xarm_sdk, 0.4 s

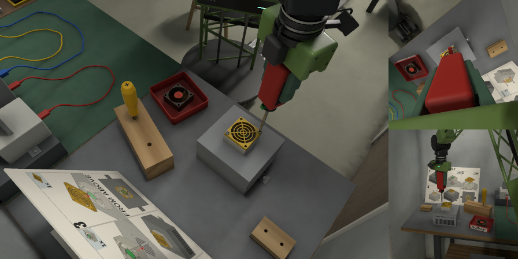R 801 188 1063, -1 1 -100, 71 70 0, 41. Camera 1173 131 1472, -52 -13 -85, -26 96 1
arm.set_servo_cartesian([800.8, 187.5, 1062.6, 179.7, -0.9, 134.8])
arm.set_gripper_position(338)

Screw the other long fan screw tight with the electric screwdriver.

arm.set_servo_cartesian([800.9, 187.5, 1056.3, 179.8, -0.9, 134.8])
arm.set_gripper_position(260)
